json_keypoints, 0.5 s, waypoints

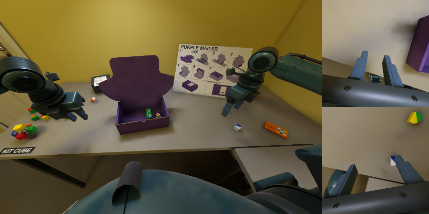R 363 -383 118, 1 0 -100, 30 -95 1, 75. L 445 230 130, 26 -1 -97, -3 -100 0, 30. Base. Head -13 43. Camera 110 -18 443, 71 -16 -69, -22 -98 0
{"right": {"points": [362.0, -382.7, 238.1, 348.2, -337.9, 117.8, 377.0, -428.5, 118.3]}, "left": {"points": [413.5, 230.7, 245.5, 443.9, 205.0, 129.6, 445.1, 255.1, 129.6]}, "base": [0.0, 0.0, 0.000], "head": [-0.220, 0.759]}

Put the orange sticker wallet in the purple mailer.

{"right": {"points": [304.0, -562.4, 235.8, 282.3, -521.1, 115.5, 325.4, -605.8, 116.2]}, "left": {"points": [413.3, 230.4, 245.2, 443.7, 204.9, 129.2, 445.0, 254.9, 129.3]}, "base": [0.0, -0.1, 0.000]}
